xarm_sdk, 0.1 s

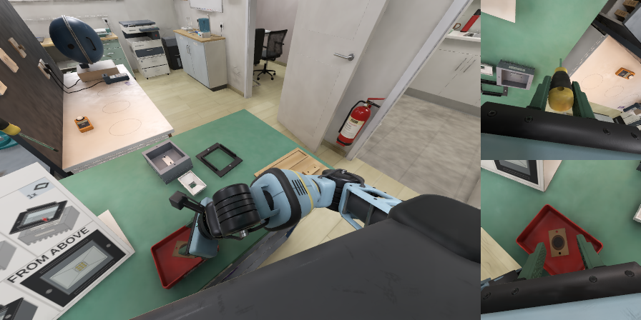R 335 61 72, 21 56 -80, 94 -35 0, 52. L 625 412 318, 32 -11 -94, 76 62 18, 33. Base. Head -18 47. Camera 167 -23 499, 65 -21 -73, -31 -95 0
right.set_servo_cartesian([335.5, 60.8, 71.6, -179.8, -36.8, 69.2])
right.set_gripper_position(403)
left.set_servo_cartesian([625.1, 411.9, 318.0, 169.0, 16.2, 126.2])
left.set_gripper_position(255)
base.move(0.0, 0.0, 0.0)
head.move(-17.9, 46.7)

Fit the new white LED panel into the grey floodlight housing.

right.set_servo_cartesian([348.6, 9.2, 83.4, -179.8, -36.8, 74.7])
left.set_servo_cartesian([624.9, 410.7, 318.4, 168.9, 16.1, 126.2])
left.set_gripper_position(2)
base.move(0.1, -0.2, 0.0)
head.move(-17.7, 46.8)
